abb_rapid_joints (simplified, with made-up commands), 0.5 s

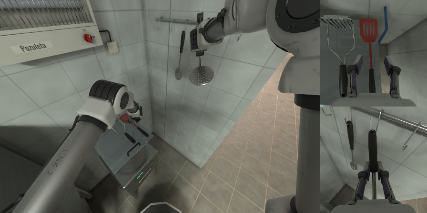R joints 156 -10 90 -87 -21 -90, 743 -254 1467, 87 -36 -35, -28 -93 25, 18. L joints 111 -19 80 -69 -19 -55, 705 158 979, 47 27 -84, 63 -77 11, 58. Torso joints 810. Camera 140 -7 1628, 73 -6 -68, -8 -100 0
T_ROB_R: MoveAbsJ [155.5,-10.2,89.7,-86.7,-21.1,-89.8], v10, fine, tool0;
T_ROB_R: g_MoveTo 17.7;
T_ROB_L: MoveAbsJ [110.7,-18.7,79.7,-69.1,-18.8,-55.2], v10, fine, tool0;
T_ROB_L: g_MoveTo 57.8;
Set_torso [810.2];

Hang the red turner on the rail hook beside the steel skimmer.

T_ROB_R: MoveAbsJ [151.6,-12.7,92.9,-113.7,-31.4,-61.1], v300, fine, tool0;
T_ROB_R: g_MoveTo 0.0;
T_ROB_L: MoveAbsJ [98.0,-19.2,66.1,-77.0,-35.7,-48.8], v150, fine, tool0;
